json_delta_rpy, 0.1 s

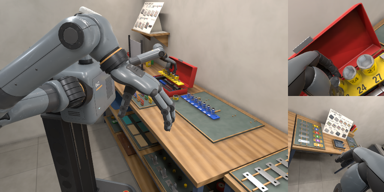R 423 -396 1199, 0 0 -100, 100 0 0, 96, tips 17 -13 122, 29 106 123, 6 107 125, -18 107 121. L 352 737 924, 1 -2 -100, -80 -60 0, 20, tips 16 -31 123, 25 -67 125, 6 -68 125, -14 -43 56. Base. Camera 530 -813 1453, -23 88 -42, 97 24 -2

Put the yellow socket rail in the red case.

{"left": {"position": {"x": -1.7, "y": 5.5, "z": -4.8}, "grip": 0.05}}
